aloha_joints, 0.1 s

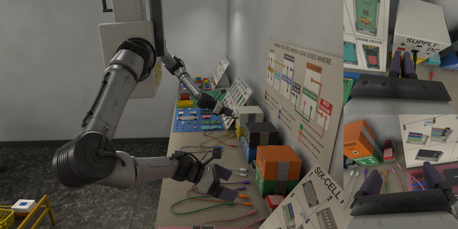R joints -27 68 -30 128 -45 -47 -78, 333 -361 178, 90 0 -44, 0 -100 0, 94. L joints 24 66 -74 111 -34 -46 -72, 453 357 139, 89 -1 -46, -1 -100 1, 8. Torso joints 527. Base. Camera 218 -995 681, -8 93 -37, 100 6 -6
[0.416, 1.145, -1.285, 1.933, -0.588, -0.801, -1.262, 0.08, -0.473, 1.193, -0.524, 2.241, -0.778, -0.829, -1.364, 1.00, 0.527, 0.000, 0.000, 0.000]

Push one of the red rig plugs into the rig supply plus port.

[0.430, 1.136, -1.283, 1.920, -0.571, -0.791, -1.274, 0.00, -0.473, 1.193, -0.524, 2.241, -0.779, -0.829, -1.364, 1.00, 0.527, 0.000, 0.000, 0.000]
